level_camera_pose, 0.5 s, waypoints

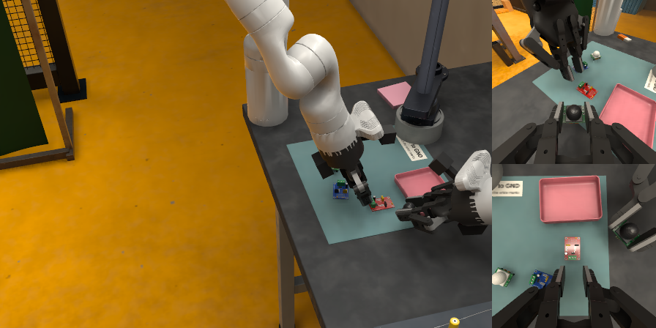R 168 840 897, 35 93 8, 21 0 -98, 27. L 254 832 835, -64 57 51, 62 -2 79, 31. Camera 894, -4 65 76, 100 5 0
R542710474535593508521500402027 L563708459436557551562498579031

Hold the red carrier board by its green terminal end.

R544714476535593508521500402027 L563708459436557551562498579000
